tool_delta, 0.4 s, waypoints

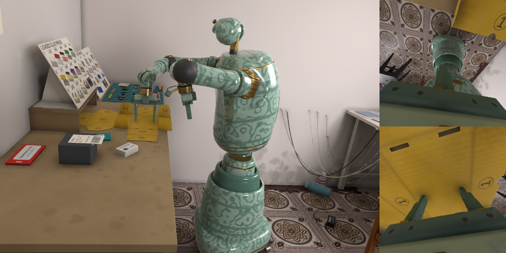R -183 510 1505, 3 97 -26, 100 -1 8, 79. L 38 450 1416, 24 97 2, -9 0 100, 0. Base. Camera 528, 3 33 94, 100 -9 0

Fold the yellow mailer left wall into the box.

R501525504500500500501 L504498518500499500500 B500500500
